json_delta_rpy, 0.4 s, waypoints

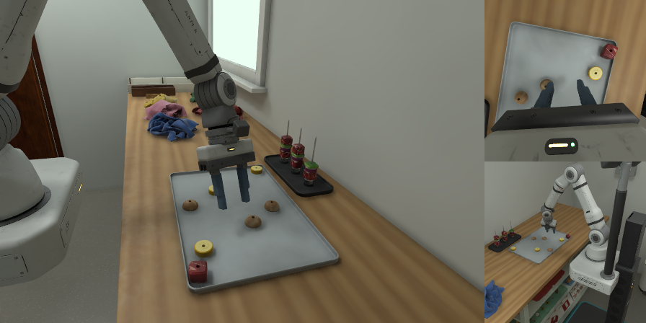R 497 -93 88, 9 -37 -93, -97 -25 1, 46. Base. Camera 334 -575 412, 31 85 -42, 94 -33 4

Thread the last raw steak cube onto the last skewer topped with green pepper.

{"arm": {"position": {"x": -84.1, "y": -89.4, "z": -21.4}, "rotation": {"roll": -0.2, "pitch": 0.0, "yaw": -29.3}}}
